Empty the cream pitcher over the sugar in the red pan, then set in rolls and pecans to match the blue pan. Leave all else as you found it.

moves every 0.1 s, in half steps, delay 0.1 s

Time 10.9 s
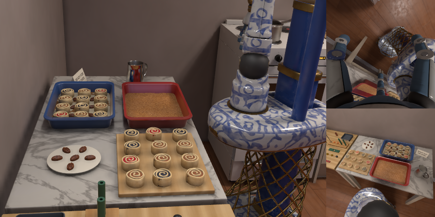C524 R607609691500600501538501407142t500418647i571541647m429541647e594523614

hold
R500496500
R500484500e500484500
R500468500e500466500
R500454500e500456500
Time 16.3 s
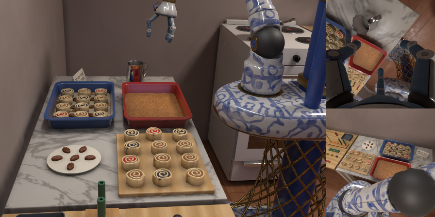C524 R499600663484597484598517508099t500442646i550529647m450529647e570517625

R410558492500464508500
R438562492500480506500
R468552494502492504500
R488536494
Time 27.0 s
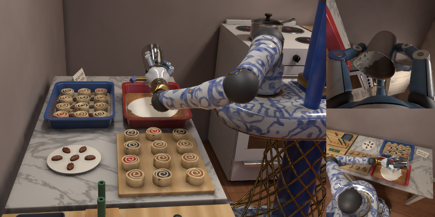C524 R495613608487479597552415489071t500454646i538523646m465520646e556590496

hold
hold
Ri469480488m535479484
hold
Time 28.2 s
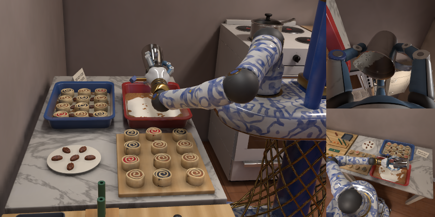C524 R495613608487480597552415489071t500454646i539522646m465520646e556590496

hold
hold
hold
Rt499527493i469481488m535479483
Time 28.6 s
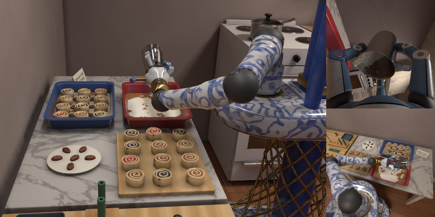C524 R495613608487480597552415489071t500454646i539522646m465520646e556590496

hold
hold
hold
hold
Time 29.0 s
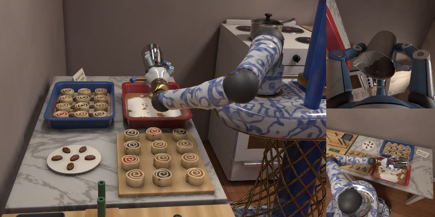C524 R495613608487480597552415489071t500454646i539522646m465520646e556590496

hold
R500502512488502498500e496486500
R498504522472502496500e492464500
R496506534460500496500e486444502
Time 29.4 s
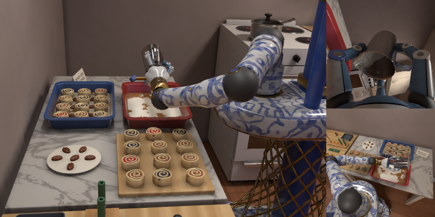C524 R495614610488486598551414494071t500454646i539522646m465520646e556589496

R496504542452500494500
R494500552450500494500t499527493i470482489m535478483e452394530
R492498560448500494500e444378548
R492496562448500494500
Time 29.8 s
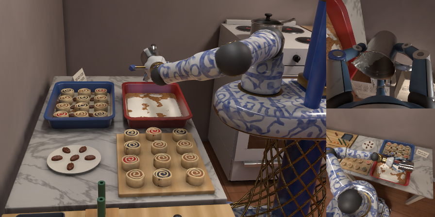C524 R494616619488520597548415524071t500454646i539522646m465520646e549572499

R494498560448500492500
R494500550448500492500
R494496538448500494500
R496492528448500494500
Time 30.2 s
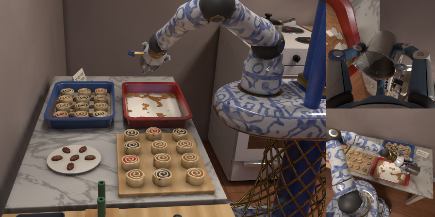C524 R493616630490556582543428554071t500454646i539522646m465520646e538540519

R496492522448502494500
R488488526448512496500
R480484534448522498500
R476484538448528500500e508476646
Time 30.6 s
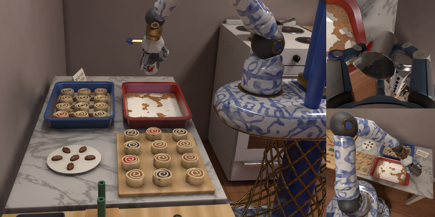C524 R491615636497582556545451574071t500454646i539522646m465520646e540514554

R474486536448530504500e498500626
R474490538448530506500
R474496540450532508500
R474502542450534510500
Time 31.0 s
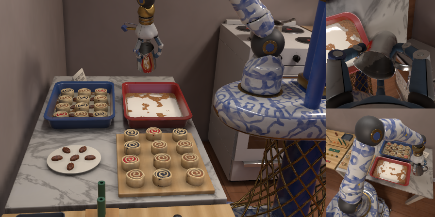C524 R486613643503597523562481576071t500454646i539522646m465520646e540512581

R472508542452536512500
R472512546456538514500
R472518546460540516500
R474524542470540516500
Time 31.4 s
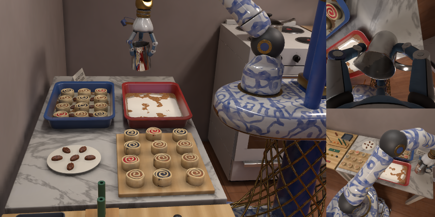C524 R480614652495599490581510558071t500454646i539522646m465520646e536522600

R476532534478536512500
R484552520488522506500
R490570508
R496574500
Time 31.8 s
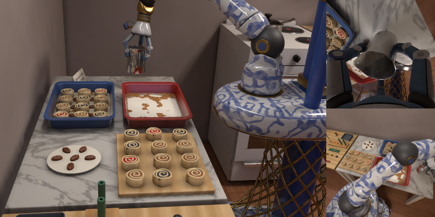C524 R476622659485597479589522539071t500454646i539522646m465521646e535532612

R500566498t499528493i470483490
R502548498
R500532498
R500522498
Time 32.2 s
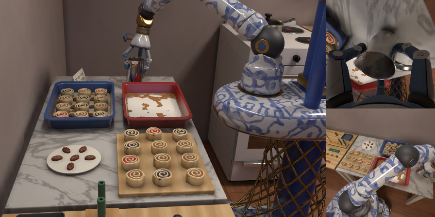C524 R476635659485597479589522539071t500454646i539523646m465521646e532538615

R500518500
hold
R500502500
hold
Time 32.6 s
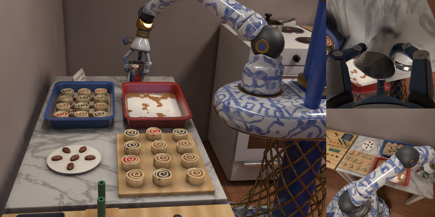C524 R476638659485597479589522539071t500454646i539523646m465521646e531540616

hold
Rt499514497i484491496m518488494
R500502500t500501500i499500500m501500500
Rt500499500i501500500m499500500
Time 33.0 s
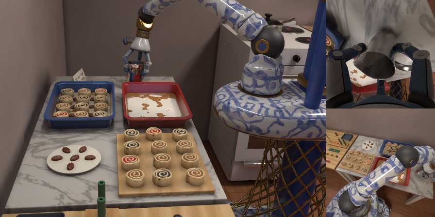C524 R476638659485597479589522539072t500454646i539523646m465521646e531540615

Rt500499500i501501500m499501500
Rt500499500i501501500m499501500
Rt500498500i502501500m499501500
Rt500492500i507504500m489506500
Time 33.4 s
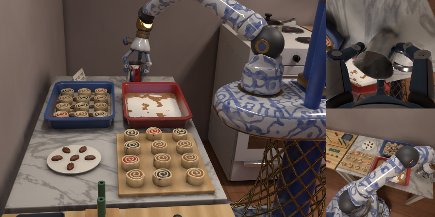C524 R476638659485597479589522539077t500451646i541524646m463522647e531540616

Rt500492500
Rt500496500m492504500
Rt500501500
R504482502
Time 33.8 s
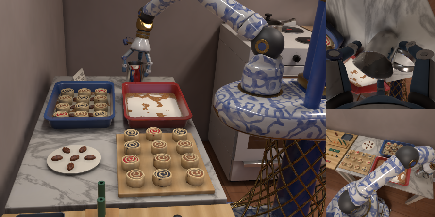C524 R476638659485597479589522539094t500444646i547527646m453527647e531540616

R508452510
R510416516
R510388516
R506386504500508498500
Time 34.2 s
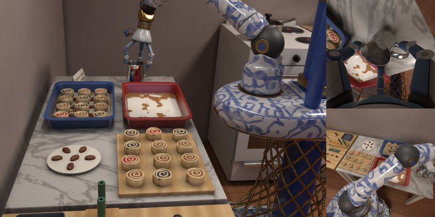C524 R477625661484597480589523539093t500445646i547528646m453527647e533536615

R498402486498522496500
R492426468498536494500
R488446456498548492500
R484456446498554492500
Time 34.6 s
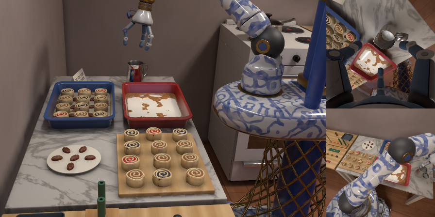C524 R477606657483597482596520520093t500445646i547528646m453527647e537526609

R480458436498556492500
R476458426498558492500
R474456414498558492500
R472458414498558490500
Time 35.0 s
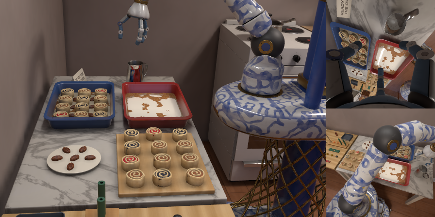C524 R472597643482598488597515479093t500445646i547528646m453527647e538518596

R474464420498556490500
R480472434498552492500
R486480450498544494500e486502440
R488484460498538494500e454532412
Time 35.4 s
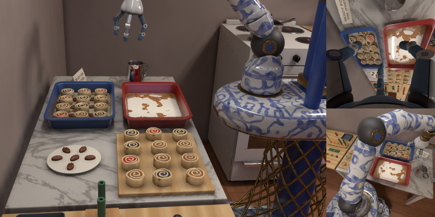C524 R467590628484598493581509443093t500445646i547528646m453527647e539513582

R488486462498534494500e430566390
R488484464498530494500e422592392
R490482472500526496500e416624412
R488484476500522498500e410664440
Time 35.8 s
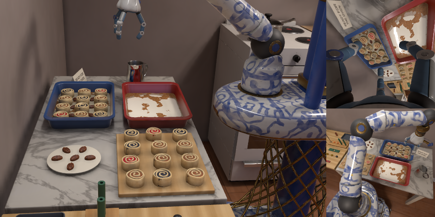C524 R465587620486599495565505424093t500445646i547528646m452527647e527525562

R488492478e434636474
R494500488e472566496
R502502502498500500500
hold
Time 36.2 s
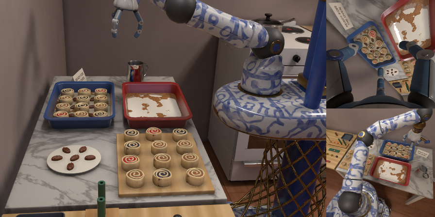C524 R464585616487599497560505420093t500445646i548528646m452527647e515549553

hold
hold
hold
hold
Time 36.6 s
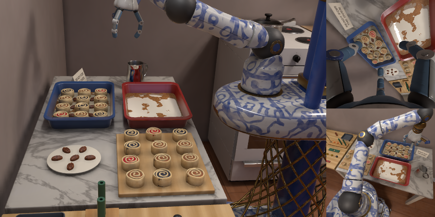C524 R464585616487599496559505420093t500445646i548528646m452527647e514549554

R502500502
hold
hold
hold
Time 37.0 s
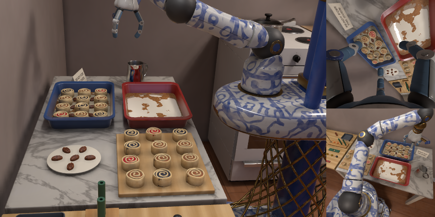C524 R464585617487599496559505420093t500445646i548528646m452527647e514549554

Rt500499500
Rt500494502i505503502m495503501
Rt500487502i513507502m487508501
Rt500478501i519511501m481511501
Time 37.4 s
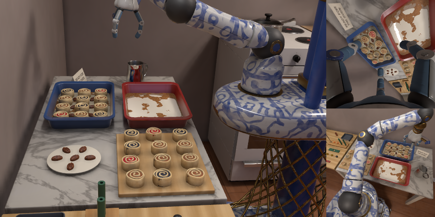C524 R464585617487599496559505420101t500441648i551530647m450529647e514549554

Ri517510499m482510499
Rt500489499i511506498m489506498
Rt500493498
hold
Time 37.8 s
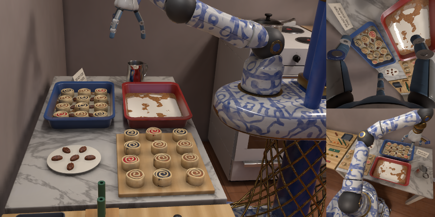C524 R464585617487599496559505420142t500420648i570540647m430540647e514549554

Rt500499499
B501502500
B505510500
R500500500 B512523500
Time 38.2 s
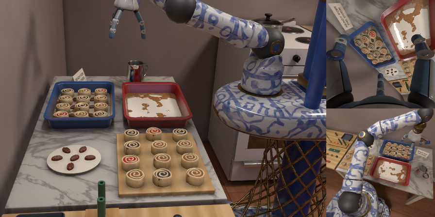C524 R464585616487599496559505420142t500418646i571541647m429541646e514549554

B519537500
B523546500
B525550500
B524547500
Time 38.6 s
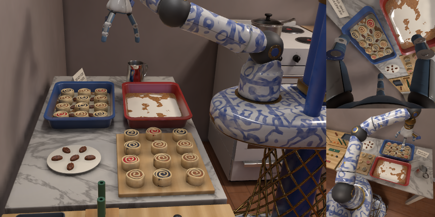C524 R458585599487599496559505420142t500418646i571541647m429541646e509549539

B520540500
B514528500
B507514499
hold
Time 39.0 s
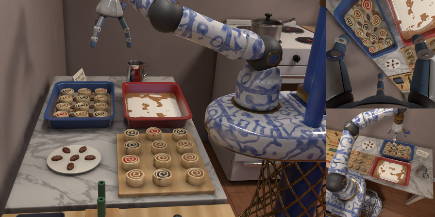C524 R452585583487599497559505420142t500418646i571541647m429541646e503549521

hold
hold
hold
hold
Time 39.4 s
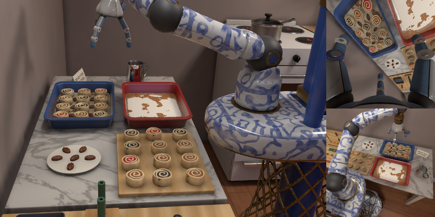C524 R452585583487599496559505420142t500418646i571541647m429541646e503549520

hold
R496508482500480500500t500505500i496498500m505498500e508486488
R490516462502460498500t500511500i491495500m509495500e518470476
R488518450504450498500t500512500i490494500m511494500e520470472
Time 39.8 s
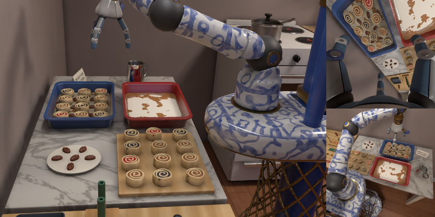C524 R451587581487599495567505426141t500422647i568539647m432539647e503548519

R486518448504448498500t500510500i490495500m510494500
R486520446502446498500t500507500i490495500m510494500
R486522444502446498500t500505500i490495500m510494500
R486524444502448498500t500504500i491494500m510494500
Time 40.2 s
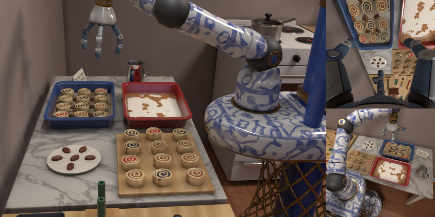C524 R449591570491599493590505457112t500435647i555532647m446531647e506544514

R484522444502448498500t500506500i491494500m510494500e506512472
R484522444502446498500t500507500i490494500m510494500e504514474
R486524446502446498500t500509500i490494500m510494498e504512476
R486524446502446498500t500509500i490494496m510494494e508510476
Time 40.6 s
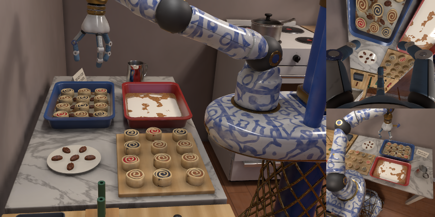C524 R445596558496600493600504495088t500442647i544525647m458524647e508546508

R486522448502446500500t500509500i490494491m510494490e506510478
R486522448502446500500t500508500i489494487m511494488
R488522450502448498500t500510495i490494490m510494492
R488524450502448498500t500512491i492495494m503498496
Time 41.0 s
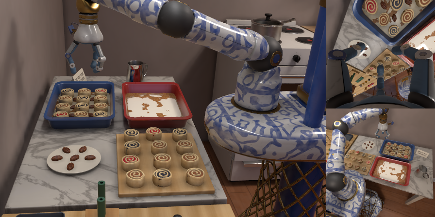C524 R442601546499600494594503535059t500454647i529517636m472516635e509548503

R486524450502446500500t500512488i497498498m502499499
R486524450502446502500t500512490i497499499m502499499e506514478
R488524450502446502500t500509495i499500500m501500500e506514478
R488524452500448502500t500503502i493496497m507496497e506512482
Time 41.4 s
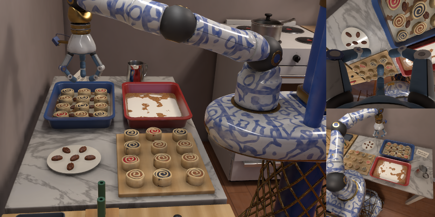C524 R440606536501600496573502568041t500470633i524514633m475514633e510551499

R488524454500448502500t500493504i499499500m502499500e506510484
R488524452500446502500t500499499e508512482
R488526450500446502500m498501501
R486530446500446502500t500504497
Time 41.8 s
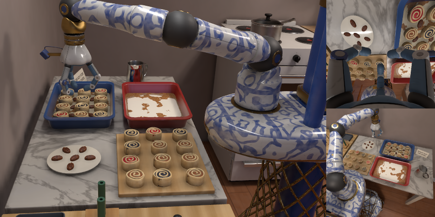C524 R437612525502600497541502591038t500469635i522513632m478513632e511553496

R486534446502448502500t500504498
R488538448502448502500t500503499
R488538454500446502500e504522486
R490538462500446502500e502522488
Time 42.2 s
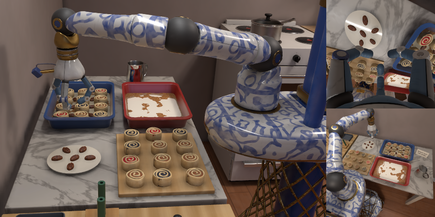C524 R434619514501600499502501600037t500473632i523513632m477513632e512556493

R492542468500450502500e504522488
R492556470500464502500e500528490
R492572474500482502500e498538490
R496570484e498536492
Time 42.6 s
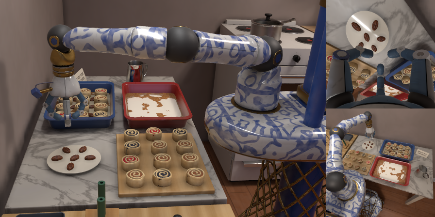C524 R432630507500600500471500596036t500474632i523513632m477513632e512562490

R500556494e496528496
R500530500
hold
hold
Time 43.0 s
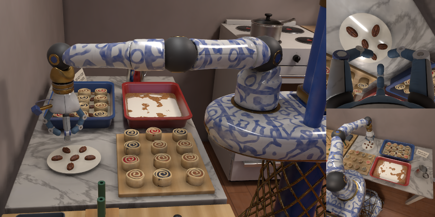C524 R432640506500600500470500595036t500474632i523513632m477513632e511568489

hold
hold
hold
R500498500
